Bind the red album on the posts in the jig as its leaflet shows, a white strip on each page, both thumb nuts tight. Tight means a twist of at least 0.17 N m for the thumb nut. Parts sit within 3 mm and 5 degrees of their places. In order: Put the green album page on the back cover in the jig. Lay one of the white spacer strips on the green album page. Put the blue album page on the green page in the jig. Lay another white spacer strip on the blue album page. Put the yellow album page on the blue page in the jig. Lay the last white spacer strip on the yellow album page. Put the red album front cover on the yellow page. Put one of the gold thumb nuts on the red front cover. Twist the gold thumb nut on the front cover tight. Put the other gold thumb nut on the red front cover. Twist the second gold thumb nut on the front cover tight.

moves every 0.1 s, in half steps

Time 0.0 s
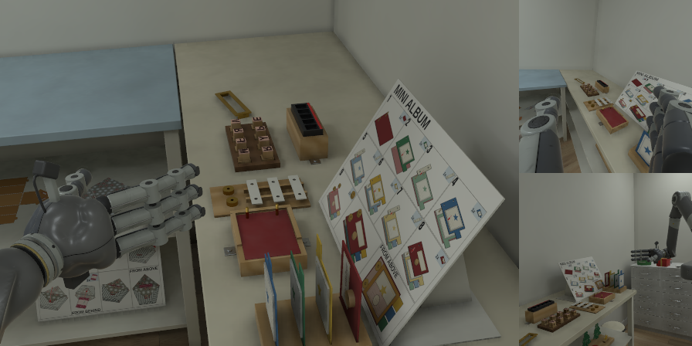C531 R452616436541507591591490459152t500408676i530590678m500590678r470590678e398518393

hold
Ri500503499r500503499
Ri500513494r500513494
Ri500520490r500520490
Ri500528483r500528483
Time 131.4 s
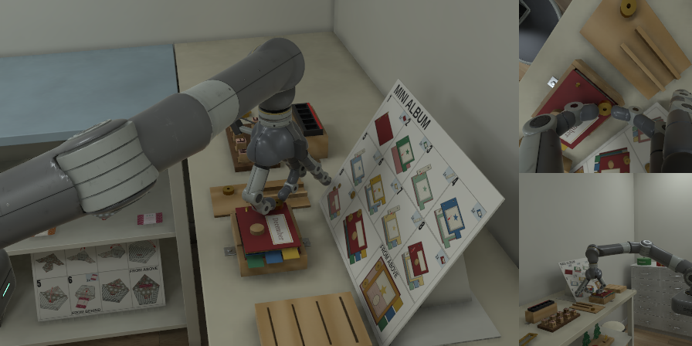C531 R502671507500600500559500581018t500478658i530615665m500519659r470617664e449600424

R500502500500406500500
R497498501500404500500t500497500e499498502
R498498499500404500500t500499500i500506495m500502500r500504497
R501500498500404500500r500506495
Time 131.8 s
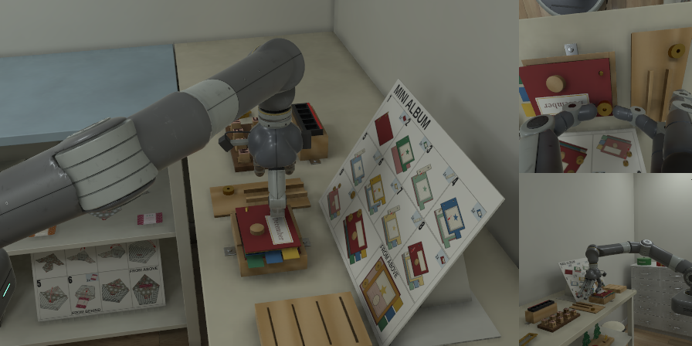C531 R502671507500600500489500599023t500475658i530616665m500522659r470618663e449600424

R500500500500406500500i500509492r500506495e499498502
R497500501500404500500i500508493r500505495
R500500500500404500500i500508493e500500500
R500498500500404500500i500505496r500503497
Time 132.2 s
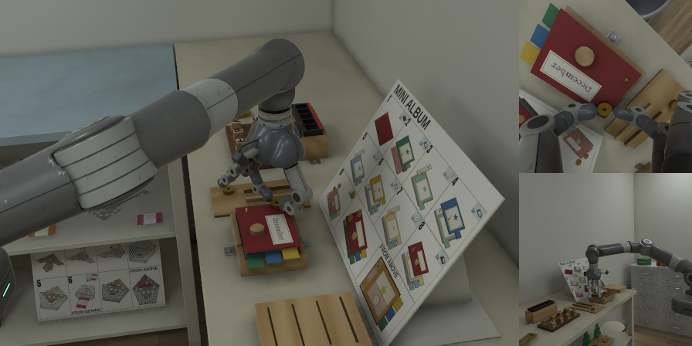C531 R502671507500600500425500566024t500475658i530622660m500522659r470620661e448599424

R501500498500406500500i500505496e500498500
R499500497501406498500i500502498
R499500497501404498500e499498497
R500498500498404499500i500501498r500505496
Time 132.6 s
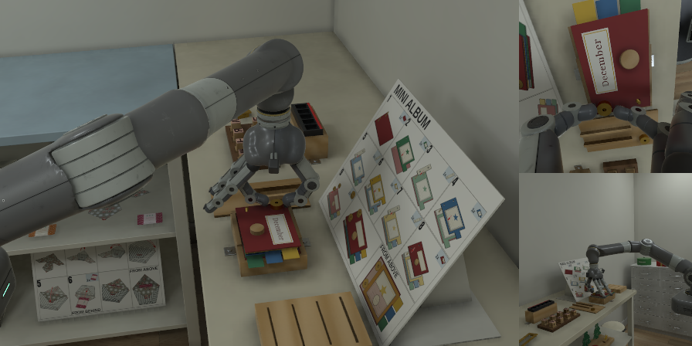C531 R502672506500600500400500498024t500475658i530622659m500523659r470621660e448598423

R500500500500432500500i500503497
R500500500500470500500r500503497
hold
hold
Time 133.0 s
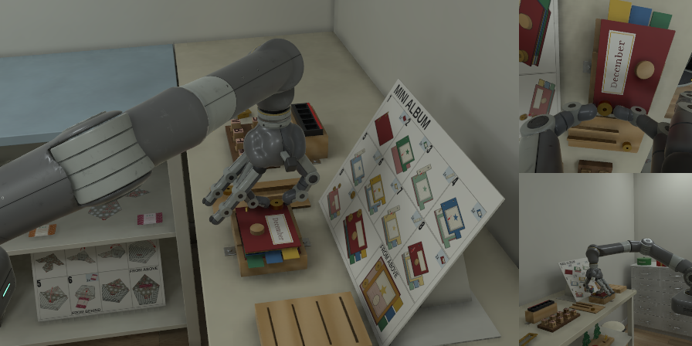C531 R502671507500600500403500476024t500475658i530622659m500522659r470625657e448598424

Rt500501500i500503498
R500500500500506500500t500505500m500496500e503506497
R500500500500514500500e503508497
R500500500500546500500m500496500
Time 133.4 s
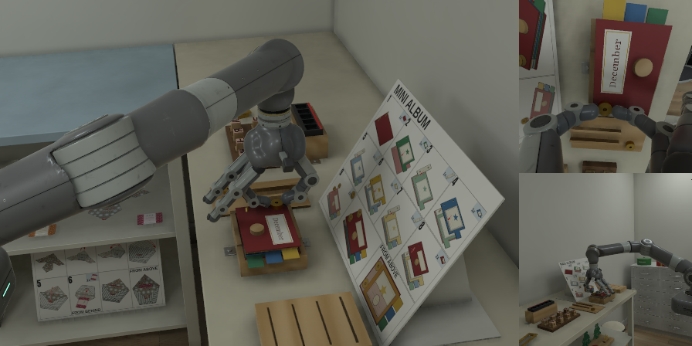C531 R502672507500600500401500486018t500478658i530624657m500520660r470625657e448599424

R499498502500580500500t500500499m500499500r500499501
R497500501500594500500t500501499i500497503m500497499r500496503e503504499
R498502499500596500500t500503498i500495505m500496498r500494505
R500502500500596500500t500503499i500494505r500494505
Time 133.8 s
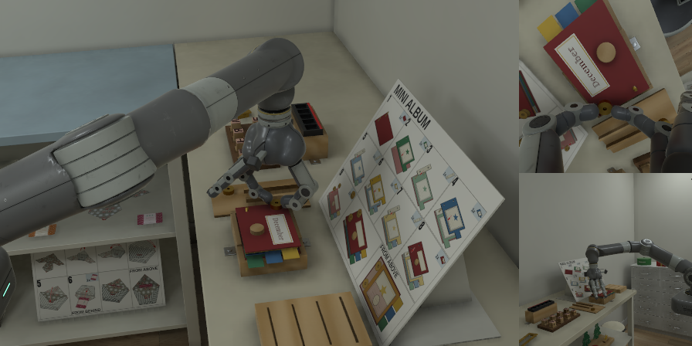C531 R502671507500600500416500554017t500478657i530622660m500519659r470621660e448599424

R500500500500596500500i500497502r500496504e503506499
R500502500500594500500
R500502500502596501500t500504499m500496499r500497502
R500500500500596500500i500504497r500500499e503506499
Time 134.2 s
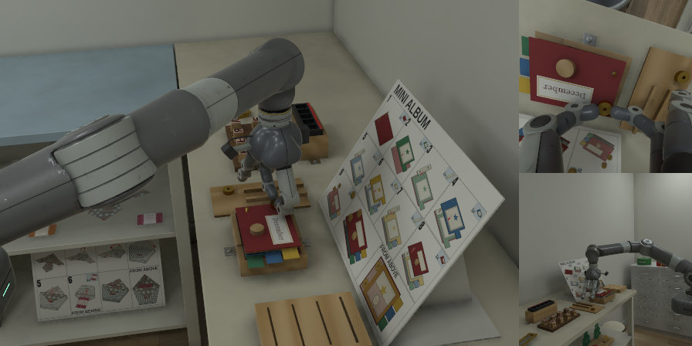C531 R502671507500600500474500597016t500479657i530614666m500518659r470616664e448599424

R500500500500596500500t500503499i500505496
R500502500500596500500r500499500
R500502500500596500500e503506497
R500502500502594501500r500498502
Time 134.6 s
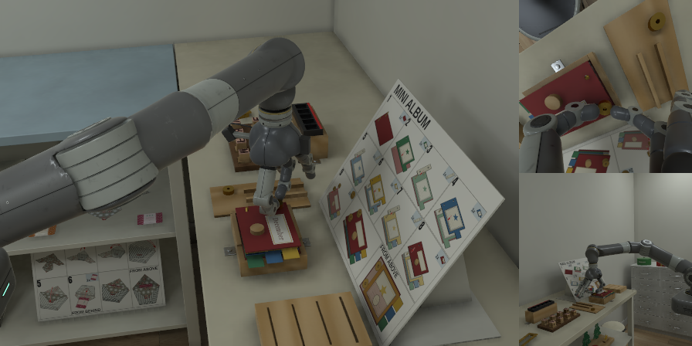C531 R502671507500600500545500589016t500479658i530617664m500518659r470616663e449600424

R500502500502594501500e504508495
R500502500500570500500
R500502500500532500500r500499501
Ri500502498
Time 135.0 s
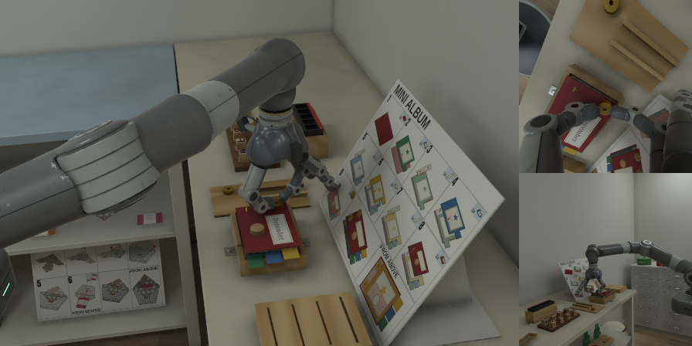C531 R502671507500600500578500563016t500479657i530617664m500518659r470615664e449601424

hold
Ri500503497
R500502500500496500500t500501500i500502498m500498500
R500502500500492500500t500499500i500502498m500501500
